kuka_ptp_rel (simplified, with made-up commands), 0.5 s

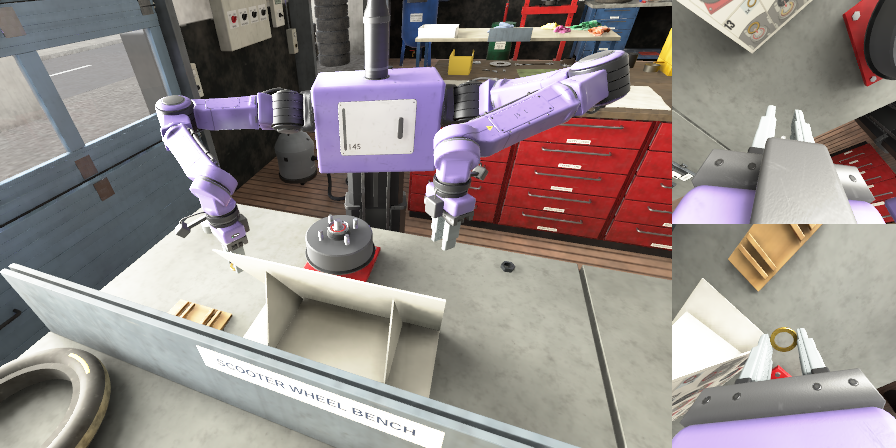R joints 122 78 50 120 -60 -95 -64, 423 -340 116, 1 0 -100, -74 -68 0, 37. L joints 121 45 63 120 -46 -91 33, 420 140 183, 0 0 -100, -88 -47 0, 25. Torso joints 822. Base. Camera 1030 -16 672, -80 -10 -59, -8 99 -7

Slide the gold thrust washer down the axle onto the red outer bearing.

R: PTP_REL {A1 4.02, A2 -11.89, A3 1.86, A4 12.31, A5 4.74, A6 3.10, A7 19.22}
R: GRIP(26.6)
